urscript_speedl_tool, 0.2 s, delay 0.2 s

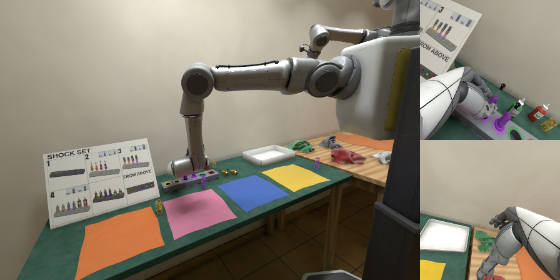R 530 -16 1131, 0 100 0, -6 0 100, 104, tips 9 -10 133, 25 112 135, 7 113 135, -11 113 131. L -159 387 916, 33 54 78, 92 0 -39, 5, tips 16 -35 134, 17 -63 135, 7 -49 67, -11 -46 61. Base. Camera 482, -1 25 97, 100 6 0

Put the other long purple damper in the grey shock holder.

speedl(in_tool([0.000, 0.000, 0.000, 0.00, 0.00, 0.00]), a=5) # right
rq_move(0) # right
set_thumb([0.000, 0.000, 0.000]) # right
set_index([0.000, 0.000, 0.000]) # right
set_middle([0.000, 0.000, 0.000]) # right
set_ring([0.000, 0.000, 0.000]) # right
speedl(in_tool([-0.025, -0.002, 0.017, 0.00, 0.00, 0.00]), a=5) # left
rq_move(255) # left
set_thumb([0.000, 0.000, 0.000]) # left
set_index([0.000, 0.000, 0.000]) # left
set_middle([0.000, 0.000, 0.000]) # left
set_ring([0.000, 0.000, 0.000]) # left
set_base([0.000, 0.000, 0.00])
